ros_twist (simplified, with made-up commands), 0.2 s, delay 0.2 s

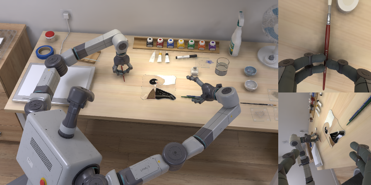R 857 -94 180, -4 88 -47, 2 -47 -88, 109, tips 0 -64 146, 12 62 147, -12 62 147. L 748 366 14, 0 0 -100, 88 -48 -1, 1, tips 0 11 129, 12 -7 131, -12 -7 130. Camera -71 -858 1422, 42 54 -73, 78 -62 -2

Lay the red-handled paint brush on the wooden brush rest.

right_twist: {linear: {x: 0.000, y: 0.000, z: 0.000}, angular: {x: 0.00, y: 0.00, z: 0.00}}
right_gripper: {position: 0.110}
right_thumb: {thumb_x: 0.000, thumb_y: 0.000, thumb_z: 0.000}
right_index: {index_x: 0.000, index_y: 0.000, index_z: 0.000}
right_middle: {middle_x: 0.000, middle_y: 0.000, middle_z: 0.000}
left_twist: {linear: {x: -0.004, y: -0.001, z: 0.023}, angular: {x: 0.00, y: 0.00, z: 0.00}}
left_gripper: {position: 0.000}
left_thumb: {thumb_x: 0.000, thumb_y: 0.000, thumb_z: 0.000}
left_index: {index_x: 0.000, index_y: 0.000, index_z: 0.000}
left_middle: {middle_x: 0.000, middle_y: 0.000, middle_z: 0.000}
